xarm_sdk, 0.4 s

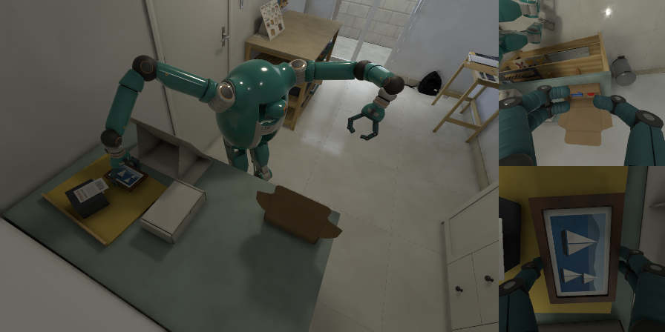R -8 -727 913, -7 -4 -100, -43 90 -1, 107, tips 0 -65 146, 12 59 147, -12 59 146. L 509 161 1138, 1 -42 -91, 98 19 -7, 30, tips 0 24 129, 12 -23 131, -12 -23 131. Base. Camera 838 -715 1794, -50 43 -75, 58 81 7
right.set_servo_cartesian([-7.8, -726.7, 913.3, -179.5, -4.8, -154.6])
right.set_gripper_position(719)
right.move_thumb(0.0, -64.6, 145.9)
right.move_index(11.5, 59.3, 147.3)
right.move_middle(-11.5, 58.9, 146.3)
left.set_servo_cartesian([508.9, 160.6, 1138.3, -175.4, 24.7, 102.9])
left.set_gripper_position(200)
left.move_thumb(0.0, 23.6, 129.1)
left.move_index(11.5, -23.4, 130.9)
left.move_middle(-11.5, -23.2, 131.0)
base.move(0.0, 0.0, 0.0)

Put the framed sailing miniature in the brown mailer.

right.set_servo_cartesian([4.0, -715.7, 977.5, -179.5, -4.7, -154.5])
right.set_gripper_position(618)
right.move_thumb(0.0, -45.9, 148.0)
right.move_index(11.5, 47.7, 149.0)
right.move_middle(-11.5, 40.8, 147.9)
left.set_servo_cartesian([509.1, 160.8, 1138.1, -175.4, 24.7, 102.9])
left.set_gripper_position(203)
left.move_index(11.5, -23.5, 130.7)
left.move_middle(-11.5, -23.4, 131.1)
base.move(0.0, 0.1, 0.0)
